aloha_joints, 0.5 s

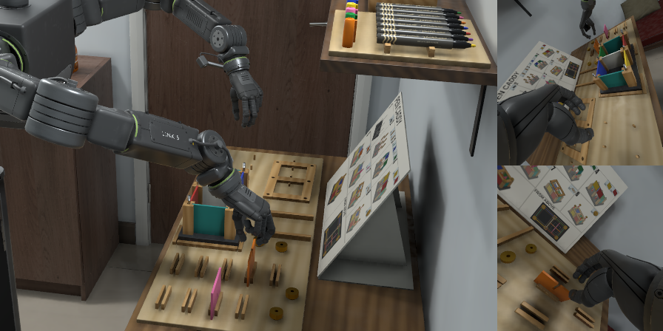R joints 100 45 -123 98 53 -45 75, 591 -216 108, 0 0 -100, 100 0 0, 18, tips 12 24 104, 20 55 106, 5 55 105, -9 34 55, -18 33 50. L joints 100 67 -113 108 99 -40 -14, 504 235 161, 0 0 -100, -63 77 0, 32, tips 13 -17 104, 20 -61 105, 5 -62 106, -9 -34 56, -18 -32 50. Torso joints 784. Base. Camera 726 -1442 868, -11 89 -44, 99 14 4
[1.754, 1.162, -1.972, 1.894, 1.720, -0.693, -0.252, 0.40, 0.013, -0.017, 0.104, 0.020, -0.061, 0.105, 0.005, -0.062, 0.106, -0.009, -0.034, 0.056, -0.018, -0.032, 0.050, 1.741, 0.788, -2.153, 1.718, 0.918, -0.792, 1.317, 0.23, 0.012, 0.024, 0.104, 0.020, 0.055, 0.106, 0.005, 0.055, 0.105, -0.009, 0.034, 0.055, -0.018, 0.033, 0.050, 0.784, 0.000, 0.000, 0.000]

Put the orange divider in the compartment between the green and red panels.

[1.753, 1.161, -1.971, 1.892, 1.721, -0.693, -0.253, 0.40, 0.012, -0.016, 0.104, 0.020, -0.061, 0.105, 0.005, -0.062, 0.106, -0.009, -0.034, 0.055, -0.018, -0.033, 0.049, 1.676, 0.768, -2.150, 1.681, 0.852, -0.766, 1.360, 0.19, 0.013, 0.026, 0.104, 0.020, 0.051, 0.105, 0.005, 0.053, 0.105, -0.009, 0.034, 0.055, -0.018, 0.033, 0.050, 0.784, 0.000, 0.000, 0.000]
